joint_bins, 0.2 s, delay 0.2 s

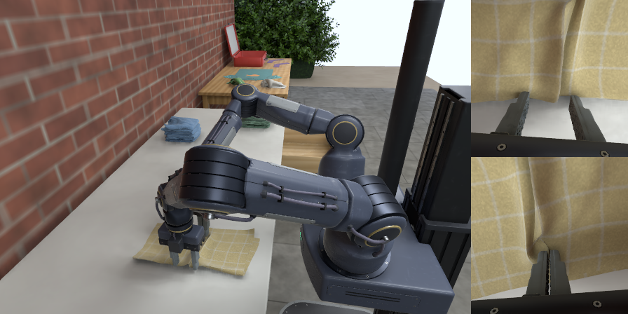R joints 7 75 48 90 -76 66 -12, 471 23 816, 1 5 -100, 100 -9 0, 2. L joints 21 56 35 98 -65 56 -44, 483 159 822, -1 0 -100, -100 8 1, 48. Torso joints 530. Base. Camera 214 729 1457, 19 -87 -46, -98 -19 -3

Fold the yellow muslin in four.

128 128 128 128 128 128 128 12 127 130 125 129 124 124 131 111 128 128 128 128
